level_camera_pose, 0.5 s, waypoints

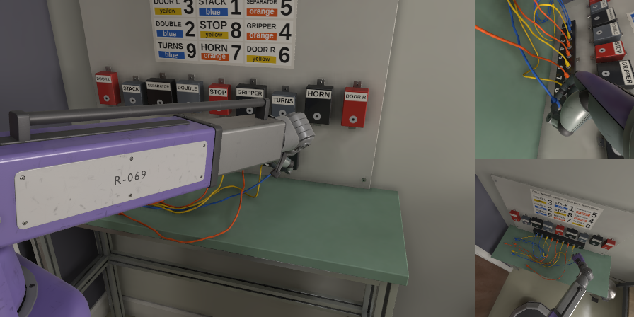R 110 467 924, 39 82 43, -70 -3 71, 0, tips 17 37 104, 19 60 104, 7 33 70, -8 29 64, -17 31 56. Base. Camera 1367, 0 42 91, 100 1 0
R528617481539582543430497571000t500500500i500500500m500500500r500500500l500500500 B500500500

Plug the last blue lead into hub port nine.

R529617494519582554408495540000t501511494i502490494r500500499l501500502
